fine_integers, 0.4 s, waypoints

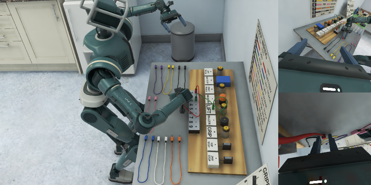R 387 -41 17, -31 68 -66, -91 -41 0, 25. L 391 377 225, 53 -76 -39, -82 -57 1, 110. Base. Camera 474 -1379 1293, -16 72 -67, 99 12 -11
38733,-4067,1720,-21133,13718,9529,2504,39097,37667,22465,20077,-10426,13248,11000,0,0,0

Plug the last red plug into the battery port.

38740,-4076,1745,-21133,13716,9522,4,39089,37680,22449,20077,-10425,13247,11000,2,1,0
